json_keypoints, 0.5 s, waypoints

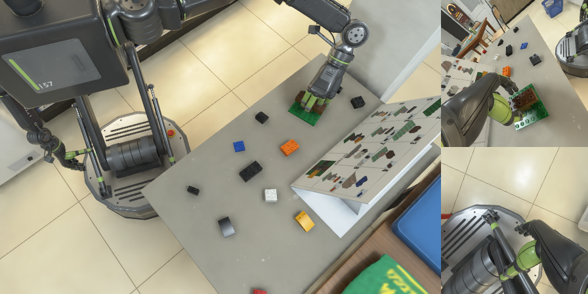R 8 -186 380, 2 78 -63, 27 -61 -74, 96, tips 15 -12 123, 21 106 124, 4 106 125, -13 107 122, -28 104 102. L 225 653 794, 2 0 -100, -62 78 -1, 45, tips 14 -17 124, 24 -76 125, 7 -77 125, -10 -40 61, -22 -40 55. Base. Camera 650 245 1624, -39 10 -92, 29 96 -2
{"right": {"points": [6.2, -279.6, 455.8, -7.7, -151.1, 423.3, 24.0, -221.8, 337.0], "thumb": [14.9, -12.1, 123.1], "index": [21.1, 105.7, 124.2], "middle": [3.9, 106.3, 125.3], "ring": [-12.6, 106.7, 121.6], "little": [-28.2, 104.4, 102.2]}, "left": {"points": [223.5, 653.8, 914.1, 205.3, 678.8, 793.6, 245.7, 627.8, 794.5], "thumb": [14.4, -16.5, 124.5], "index": [23.9, -76.4, 125.1], "middle": [6.7, -76.8, 124.7], "ring": [-10.1, -40.3, 61.5], "little": [-21.9, -39.8, 54.7]}, "base": [0.0, 0.0, 0.000]}

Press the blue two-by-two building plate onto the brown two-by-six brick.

{"right": {"points": [6.6, -279.8, 455.5, -7.4, -151.3, 423.3, 24.3, -221.8, 336.8], "thumb": [14.9, -12.0, 123.1], "index": [21.1, 105.6, 124.3]}, "left": {"points": [222.5, 653.8, 936.0, 204.1, 678.9, 815.6, 244.7, 627.7, 816.5], "thumb": [14.5, -16.2, 124.5], "index": [23.9, -76.3, 125.2], "middle": [6.7, -76.9, 124.7], "ring": [-10.0, -39.7, 65.2], "little": [-20.7, -38.7, 59.7]}, "base": [-0.1, -0.1, 0.000]}
